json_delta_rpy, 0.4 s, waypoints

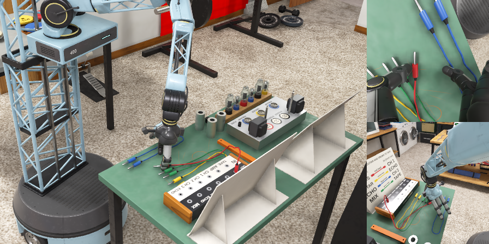R 655 -80 24, -12 -6 -99, -69 72 4, 69, tips 0 -48 174, 30 125 157, 0 44 177, -30 124 158. Base. Camera 1485 -1294 1184, -43 71 -55, 83 55 5

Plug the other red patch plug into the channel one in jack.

{"arm": {"position": {"x": 3.1, "y": 22.6, "z": -10.6}, "rotation": {"roll": 0.5, "pitch": 0.2, "yaw": 0.4}, "grip": 0.26, "thumb": {"thumb_x": 0.0, "thumb_y": 10.2, "thumb_z": -1.9}, "index": {"index_x": 0.0, "index_y": -9.6, "index_z": 8.1}, "middle": {"middle_x": 0.0, "middle_y": -12.6, "middle_z": -3.0}, "ring": {"ring_x": 0.0, "ring_y": -6.3, "ring_z": 5.4}}, "base": {"forward": 0.1, "left": 0.0, "turn_left": 0.0}}
